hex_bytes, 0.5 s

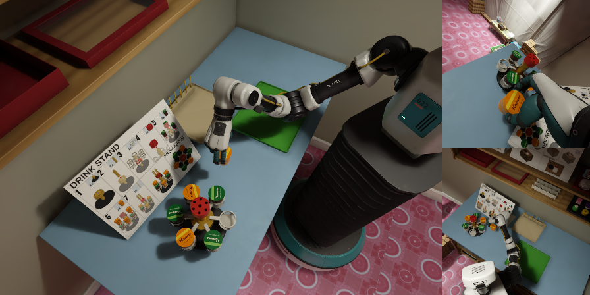R 10 747 447, 2 100 0, -29 1 -96, 45, tips 15 13 124, 24 73 126, 6 72 125, -10 42 56, -22 42 51. Base. Camera 1745, 0 84 54, 100 0 0

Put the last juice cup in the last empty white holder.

A08D5F7FE7F67DD6CAAFD800800800800800800800800800800800800800800800800800800
